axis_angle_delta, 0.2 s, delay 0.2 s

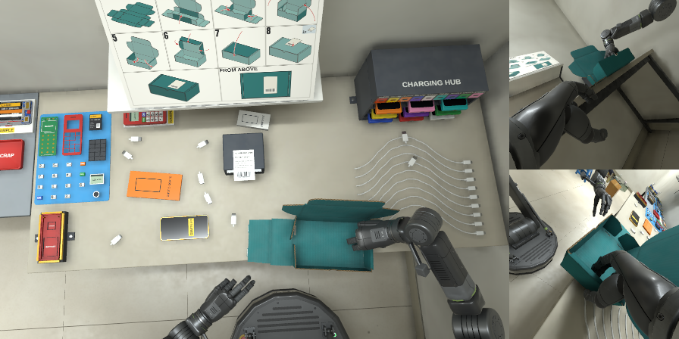R 441 -196 850, 1 -8 -100, -10 99 -9, 30, tips 16 24 124, 23 68 125, 6 69 125, -10 41 59, -22 40 53. L 332 164 762, 50 -60 -62, -40 48 -79, 65, tips 15 -7 124, 24 -86 125, 6 -87 125, -10 -40 66, -21 -39 60. Base. Camera 421 124 1984, 22 -1 -98, -6 -100 0

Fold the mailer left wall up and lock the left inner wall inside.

right position: -0.2 0.0 1.0; rotation: 0.12 0.00 -0.99 7.1; gripper: 3.5; thumb: -0.1 -0.2 0.0; index: 0.0 0.3 0.0; middle: 0.0 0.3 0.0; ring: 0.0 0.0 0.6; little: 0.1 -0.1 0.3
left position: 0.0 0.0 0.0; rotation: -0.40 -0.92 0.02 0.1; gripper: 6.5; thumb: 0.0 0.0 0.0; index: 0.1 -0.1 0.0; ring: 0.0 0.0 -0.1; little: 0.0 0.0 0.0
base: 0.0 0.0 0.0
